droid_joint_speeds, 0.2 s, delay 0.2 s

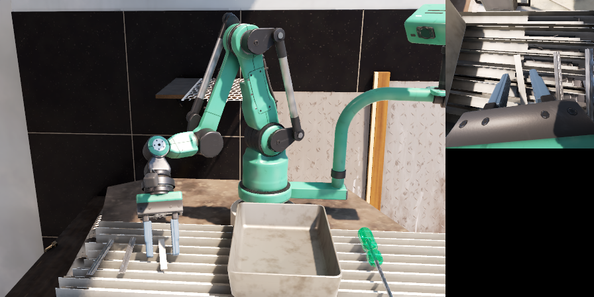R joints 57 16 156 36 79 104, 234 -168 984, 59 16 -79, 26 -96 0, 32. Camera 916 1 1378, -95 -9 -30, -9 100 -1

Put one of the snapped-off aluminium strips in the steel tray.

[0.00, 0.00, 0.00, 0.00, 0.00, 0.00, 1.00]
